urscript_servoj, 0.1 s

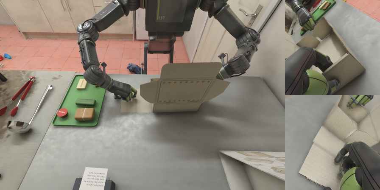R joints 61 49 -69 72 116 -71 -82, 498 -240 5, 1 12 -99, -2 99 11, 36, tips 15 12 111, 15 82 112, 6 44 74, -10 40 66, -22 39 60. L joints 54 42 -56 90 99 -69 -57, 472 120 45, 3 -13 -99, 2 99 -13, 1, tips 16 -40 124, 23 -57 124, 6 -56 124, -10 -44 55, -22 -42 50. Torso joints 379. Base. Camera 952 -154 588, -63 0 -77, -1 100 1
servoj([1.0566, 0.8576, -1.2096, 1.2493, 2.0291, -1.2324, -1.4252]) # right
rq_move(160) # right
set_thumb([0.015, 0.012, 0.111]) # right
set_index([0.015, 0.082, 0.112]) # right
set_middle([0.006, 0.044, 0.074]) # right
set_ring([-0.010, 0.040, 0.066]) # right
set_little([-0.022, 0.039, 0.060]) # right
servoj([0.9377, 0.7319, -0.9857, 1.5783, 1.7243, -1.1990, -1.0002]) # left
rq_move(252) # left
set_thumb([0.016, -0.040, 0.124]) # left
set_index([0.023, -0.057, 0.124]) # left
set_middle([0.006, -0.056, 0.124]) # left
set_ring([-0.010, -0.044, 0.055]) # left
set_little([-0.022, -0.042, 0.050]) # left
set_torso([0.379])
set_base([0.000, 0.000, 0.0000])

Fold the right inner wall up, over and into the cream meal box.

servoj([1.0556, 0.8485, -1.2099, 1.2455, 2.0271, -1.2291, -1.4213]) # right
rq_move(162) # right
set_thumb([0.016, 0.013, 0.111]) # right
set_middle([0.007, 0.044, 0.074]) # right
set_ring([-0.010, 0.040, 0.065]) # right
set_little([-0.021, 0.039, 0.059]) # right
servoj([0.9250, 0.7199, -0.9961, 1.5474, 1.7275, -1.2031, -1.0109]) # left
rq_move(255) # left
set_thumb([0.018, -0.063, 0.114]) # left
set_index([0.022, -0.048, 0.121]) # left
set_middle([0.006, -0.048, 0.120]) # left
set_ring([-0.010, -0.043, 0.056]) # left
set_little([-0.022, -0.041, 0.051]) # left
set_base([0.000, 0.000, 0.0001])
